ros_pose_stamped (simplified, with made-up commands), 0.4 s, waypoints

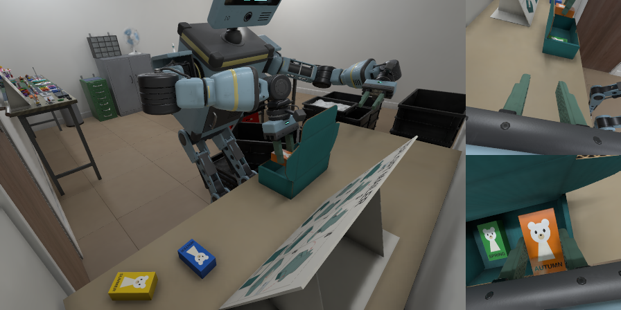R 532 -189 112, 26 -1 -97, -2 -100 1, 43. L 598 262 171, -1 -89 -46, -100 1 -1, 38. Base. Camera 869 -717 478, -64 58 -50, 69 72 -5
right_pose: {position: {x: 0.5318, y: -0.1889, z: 0.1120}, orientation: {x: 0.991, y: -0.008, z: 0.130, w: 0.004}}
right_gripper: {position: 0.0429}
left_pose: {position: {x: 0.5977, y: 0.2618, z: 0.1712}, orientation: {x: 0.598, y: -0.610, z: 0.367, w: 0.369}}
left_gripper: {position: 0.0381}
base: {forward: 0.0000, left: 0.0000, turn_left: 0.000}

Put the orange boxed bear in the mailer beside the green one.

right_pose: {position: {x: 0.5356, y: -0.1575, z: 0.0400}, orientation: {x: 0.991, y: -0.006, z: 0.131, w: 0.002}}
right_gripper: {position: 0.0394}
left_pose: {position: {x: 0.5966, y: 0.2613, z: 0.1714}, orientation: {x: 0.598, y: -0.609, z: 0.367, w: 0.369}}
base: {forward: -0.0004, left: -0.0003, turn_left: 0.000}
